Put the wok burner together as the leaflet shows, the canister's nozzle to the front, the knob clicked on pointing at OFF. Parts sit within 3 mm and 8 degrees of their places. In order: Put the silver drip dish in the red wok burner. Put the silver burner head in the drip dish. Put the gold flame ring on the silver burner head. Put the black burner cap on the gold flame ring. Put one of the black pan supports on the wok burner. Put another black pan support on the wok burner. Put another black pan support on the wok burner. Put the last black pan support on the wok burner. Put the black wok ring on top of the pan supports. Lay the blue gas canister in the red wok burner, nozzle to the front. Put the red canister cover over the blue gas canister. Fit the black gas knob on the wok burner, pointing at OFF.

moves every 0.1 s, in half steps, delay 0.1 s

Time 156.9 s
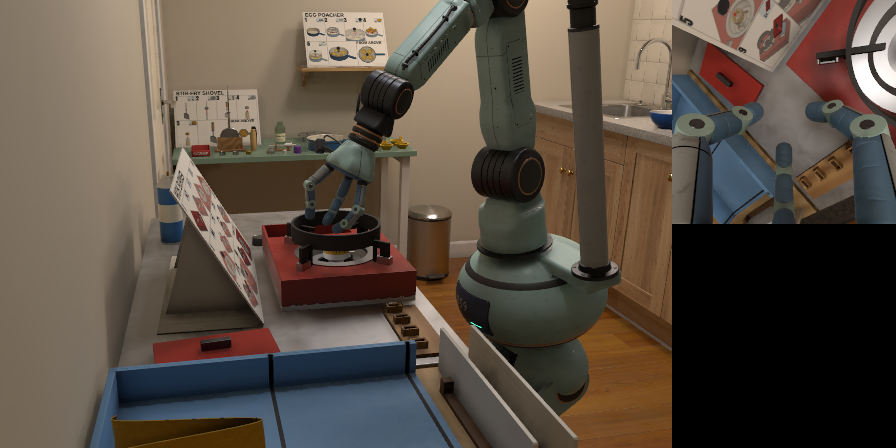C517 R497589542456588483583547529046t500469646i527516647m473516647e581489600

hold
hold
hold
R494500513493512498500t500495500i504502500m496502500
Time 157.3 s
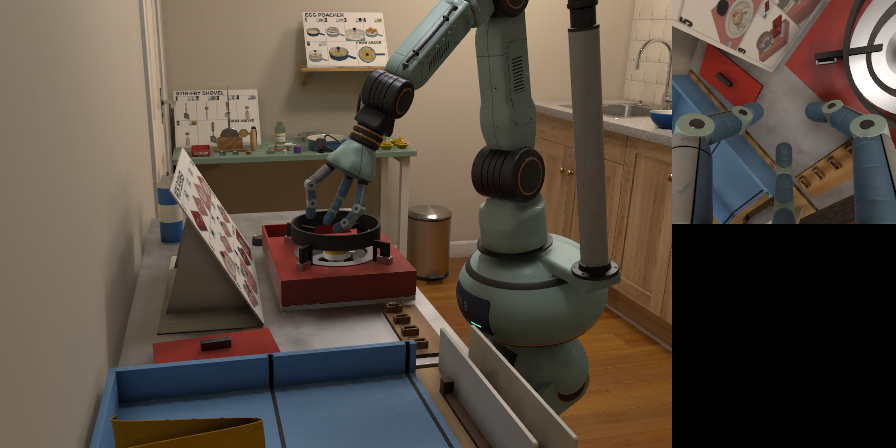C517 R497589542456588483583547529046t500469646i527516647m473516647e582488600

R483500525486526496500t500483500i514508500m486508500
R476500537479538494500t500474500i522512500m478513500
R473500545472546492500
R468500550470552491500i511506499
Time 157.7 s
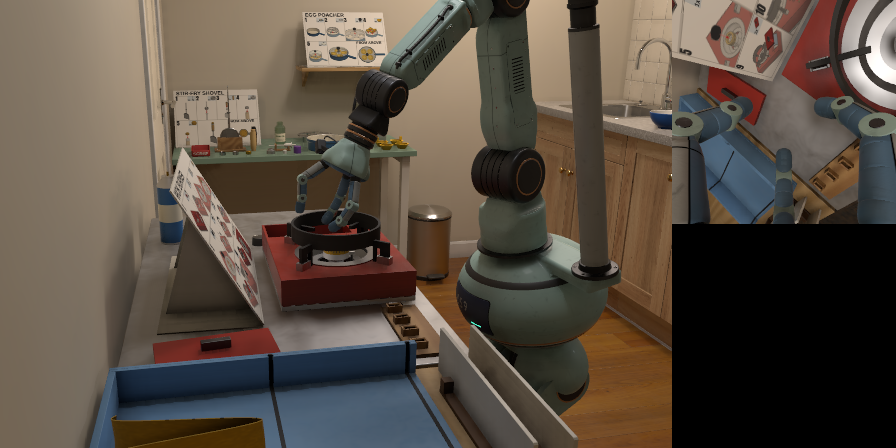C517 R494589547455588482588547509074t500454647i539523648m461522647e582488600

R466500555467554490500
R464502558465556490500
R464502558467558490500
R466502555467556490500
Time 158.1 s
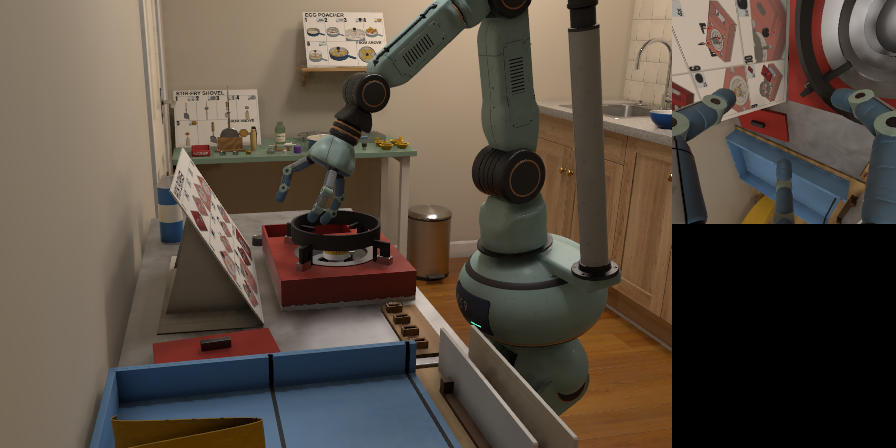C517 R487589558455586478585535462098t500443646i549528647m451529647e583488600

R464502558465556488500
R464502558463556489500
R466500557463556491500
R466500557463554489500
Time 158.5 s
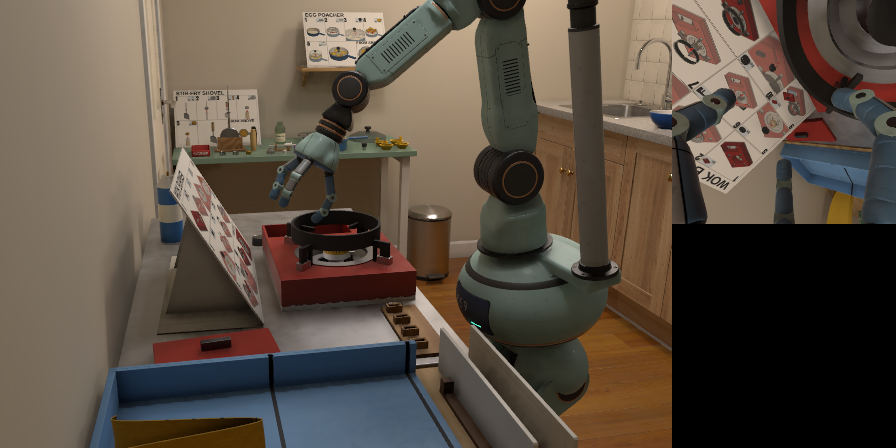C517 R479589571453584475563512423098t500443646i550528647m450529647e580489598

R464502558463554489500
R464502556461554490500
R466502555459552490500
R466502557459550490500
